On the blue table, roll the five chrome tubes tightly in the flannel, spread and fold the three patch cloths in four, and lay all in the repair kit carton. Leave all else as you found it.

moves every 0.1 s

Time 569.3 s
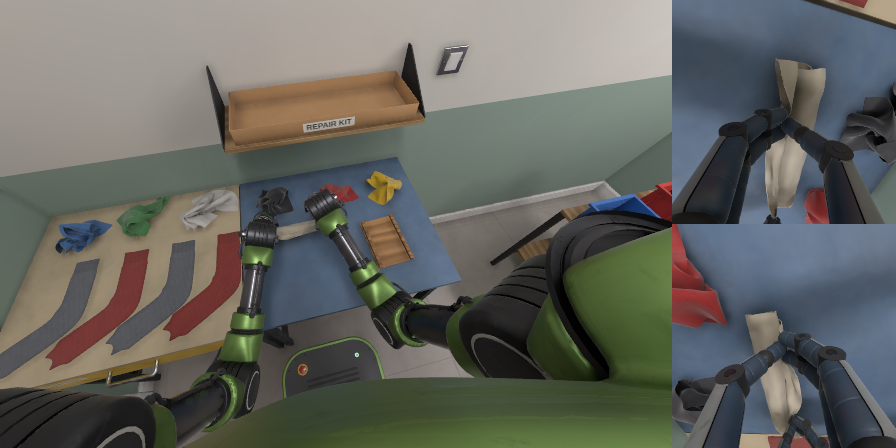C558 R487690367499600505523506403000t500494646i512502647m488504647e539654277 L444695356495598520472480594000t500506646i512495648m488496648e446656243

hold
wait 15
R500498501 L500499499501500500500
R499497503
R499496507501500500500 L500499500502500500500
R498496509 L500499501
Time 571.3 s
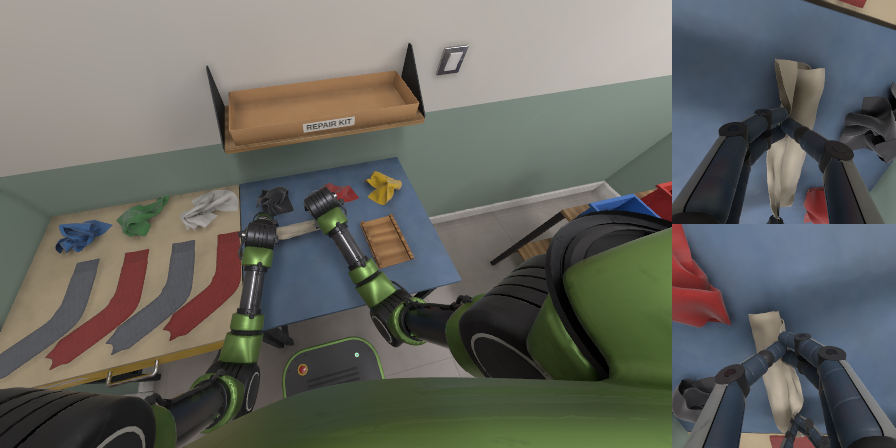C558 R487689369499600506523506403000t500494646i512502647m488504647e538653278 L444695356495598521472478594000t500506646i512495648m488496648e446656242

R498496512 L500499501502500501500
R498498513502500500500 L500499501503500501500
R497500513502500501500 L500499501503500501500
R497501513503500501500 L500499502504500501500
R497502513 L500499502504500501500
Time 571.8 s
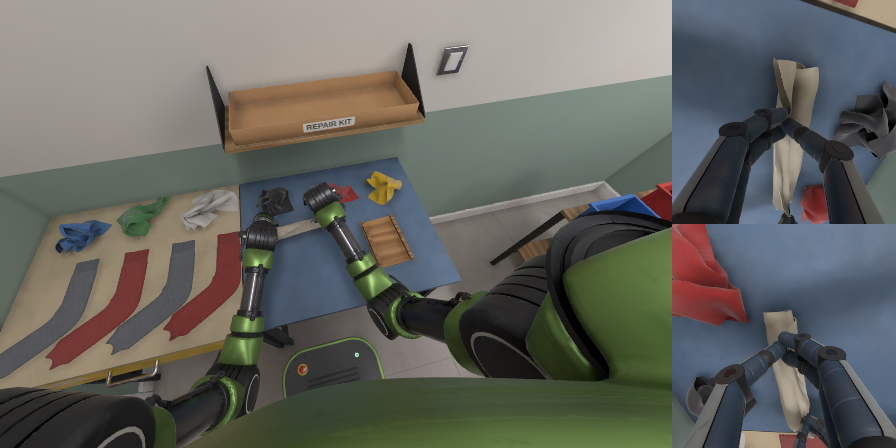C558 R485689375498600508523508403000t500494646i512502647m488504647e537652282 L443694357494597525472474593000t500506646i512495648m488496648e446656241

R497504512503500501500 L500500501504500501500
R497506512503500501500 L500500502504500501500
R497506511503500501500 L500500502504500501500
R498507511503500500500 L500500502504500501500
R498507509503500500500 L500500502503500501500
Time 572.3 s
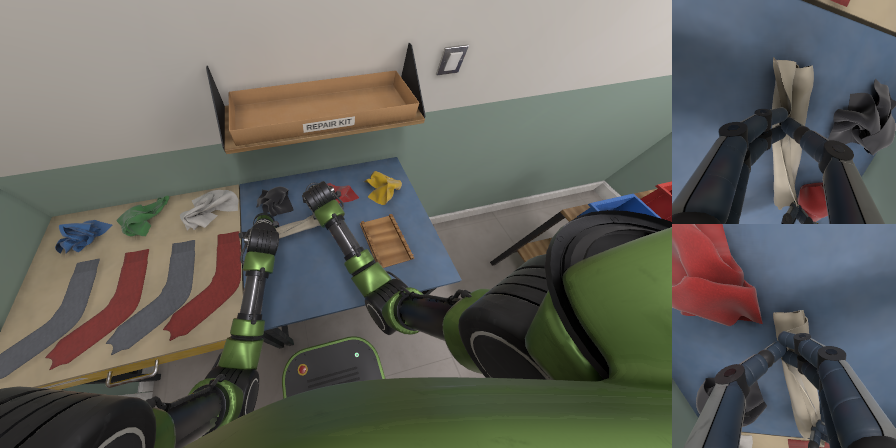C558 R484692381497599512523512404000t500494646i512502647m488504647e535651284 L443695358492595531473468591000t500506646i512495648m488496648e446656239

R498507507 L500500502503500500500
R498504504502500501500 L500500502
R499502502 L500500500502500500500
hold
hold
